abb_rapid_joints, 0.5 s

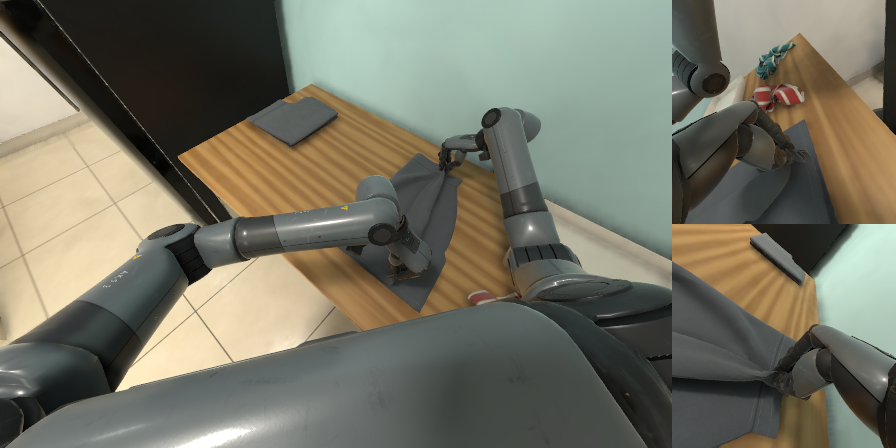R joints 17 41 12 81 58 -76 -36, 586 -486 854, 0 0 -100, 90 44 0, 0, tips 16 35 124, 24 51 125, 6 52 126, -13 48 121. L joints 56 12 -72 109 77 -70 -33, 265 -205 873, 0 0 -100, 67 75 0, 0, tips 15 -37 124, 24 -50 125, 6 -51 125, -13 -48 121. Torso joints 647. Base. Head -12 58. Camera 117 -15 1387, 52 -11 -85, -21 -98 0
T_ROB_R: MoveAbsJ [16.8,41.2,11.9,81.0,58.4,-76.5,-36.2], vmax, fine, tool0;
T_ROB_R: g_MoveTo 0.3;
T_ROB_R: Set_thumb [16.0,34.6,123.9];
T_ROB_R: Set_index [23.8,50.8,125.0];
T_ROB_R: Set_middle [5.6,52.0,125.8];
T_ROB_R: Set_ring [-12.7,48.1,121.1];
T_ROB_L: MoveAbsJ [55.6,11.8,-72.0,109.3,77.1,-69.8,-33.1], vmax, fine, tool0;
T_ROB_L: g_MoveTo 0.0;
T_ROB_L: Set_thumb [15.0,-37.4,124.2];
T_ROB_L: Set_index [23.7,-50.2,124.9];
T_ROB_L: Set_middle [5.6,-51.0,125.2];
T_ROB_L: Set_ring [-12.6,-47.8,121.0];
Set_torso [647.2];
Set_base [0.0,0.0,0.0];
Set_head [-12.1,58.1];

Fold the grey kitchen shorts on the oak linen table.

T_ROB_R: MoveAbsJ [15.0,41.1,12.7,80.9,58.9,-75.8,-37.7], vmax, fine, tool0;
T_ROB_R: g_MoveTo 0.0;
T_ROB_R: Set_thumb [23.1,77.2,100.9];
T_ROB_R: Set_index [21.8,24.9,111.1];
T_ROB_R: Set_middle [5.6,36.7,117.4];
T_ROB_R: Set_ring [-12.2,48.2,120.5];
T_ROB_L: MoveAbsJ [54.4,9.6,-75.2,107.6,74.1,-67.4,-32.2], vmax, fine, tool0;
T_ROB_L: Set_thumb [23.2,-79.6,100.9];
T_ROB_L: Set_index [21.7,-24.9,111.7];
T_ROB_L: Set_middle [5.6,-37.6,118.0];
T_ROB_L: Set_ring [-12.2,-48.4,121.3];
Set_base [-0.2,0.0,0.0];
